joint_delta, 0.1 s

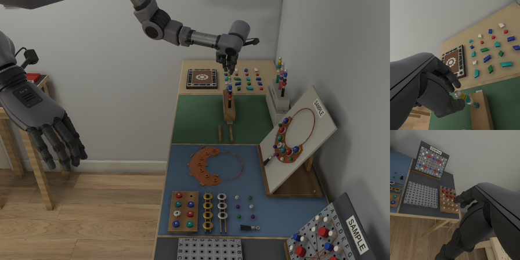R joints -17 71 133 38 -62 46, 430 -399 373, 0 0 -100, 100 0 0, 96, tips 15 -12 123, 26 105 124, 5 106 125, -16 106 122, -40 102 103. L joints 13 23 72 -7 -110 127, 373 541 159, 0 0 -100, 74 -67 0, 21, tips 15 -29 124, 22 -65 126, 5 -65 125, -11 -40 66, -27 -38 59. Torso joints 783. Base. Camera 942 -742 777, -42 72 -55, 87 49 -1

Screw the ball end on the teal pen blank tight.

R500501500500501501500 L504499494500498498499t500500500i500500500m500500500r500500500l500500499 B500500500
